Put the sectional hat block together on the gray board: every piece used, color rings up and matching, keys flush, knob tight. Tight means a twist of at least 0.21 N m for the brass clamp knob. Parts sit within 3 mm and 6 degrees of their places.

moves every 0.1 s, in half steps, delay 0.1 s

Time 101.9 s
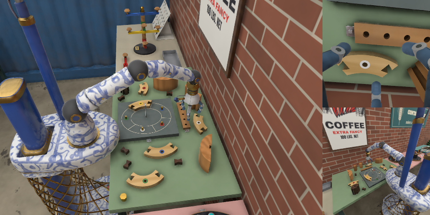C542 R544745509499600499535502594089t500447647i546526647m455526647e475655480

R533540485501514498500
R515536494501510498500
R504520498
hold
hold
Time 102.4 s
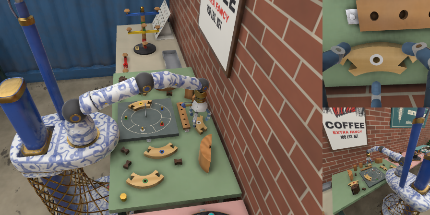C542 R550753506499600500544501590089t500447647i546526647m455526647e478664479

hold
hold
R500518500
R500536500
R502540501
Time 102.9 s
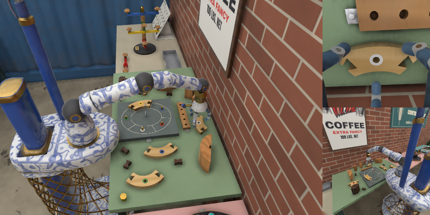C542 R550756506499600500544501590089t500447647i546526647m455526647e478666480

R499534502
R499520502
R500506500
hold
Rt500503500i498499500m502499500
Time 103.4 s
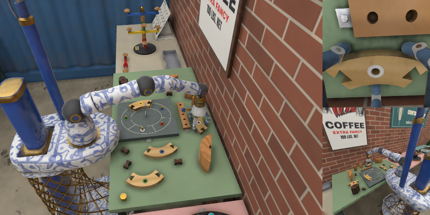C542 R550762506499600500544501590089t500447647i546526647m455526647e479670480

Rt500508500i493496500m507496500
Rt500512500i490494500m510494500
Rt500512500i490494500m510494500
Rt500507500i490495500m509495500
Rt500502499i495498499m506497499
Rt500509497i487494496m515491496
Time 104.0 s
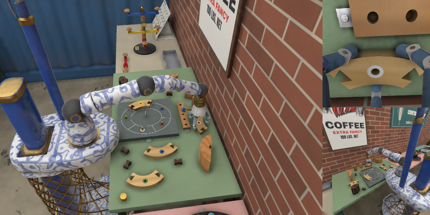C542 R550761506499600500544501590070t500459647i538520647m461522647e479669480

Rt500516495i480490493m524486492
Ri480491494
R498490499i482495495m524485492
R498480499498498499500i484500497m522485493
R498460499498490499500t500512497
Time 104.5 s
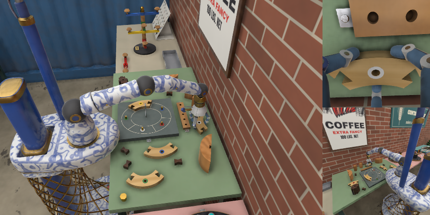C542 R550760506499600500544501590063t500462645i533514645m462523647e478668480

R493448499500480500500i483501497m522484493
R469450493502472501500
R440462488500466500500
R419474483499464502500
R407482482499462502500i484501496
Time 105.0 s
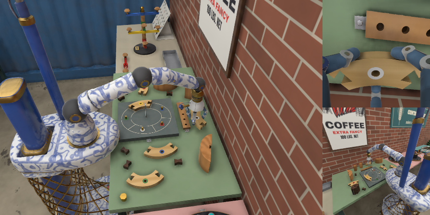C542 R541750504500600500522500598063t500463645i532516645m460522647e473648476

R405486480499462502500
R403486481499462502500
R405486480500464503500
R405486480500462503500
R405486480499462502500t499510497i485501496
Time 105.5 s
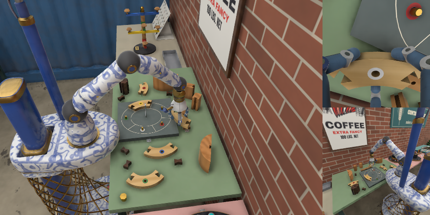C542 R518746500500600500490501600063t500463645i531517645m459522647e463631471

R404488482499462502500
R404488482500464503500e450452486
R404486479500464503500t499510498i486501497
R403486481499462502500
R405488480499462502500
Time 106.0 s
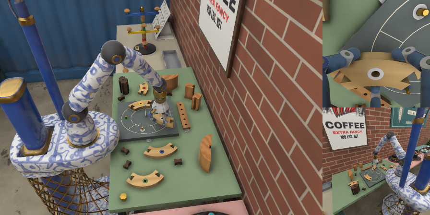C542 R493743495500600500457500590063t500463645i530518645m459522647e449617466

R407488482499464502500
R414492482500464503500t499509497i487502497m525485492
R436512487500466503500
R462532493500472503500
R486538499499480502500
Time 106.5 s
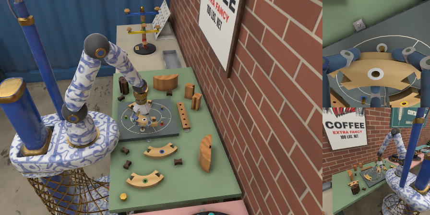C542 R470741490500600500429500571063t500463645i530518645m459522647e438609463

R497530500499488502500
R500516500
hold
R500500500t499508498i487502497
hold
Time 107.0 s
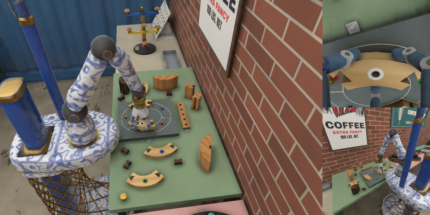C542 R468748490499600499422500563063t500463645i530519645m459522647e443612465

R500500500501498498500
R500502497503490500500
R499504494506484502500
R501506496504488501500
R500506497
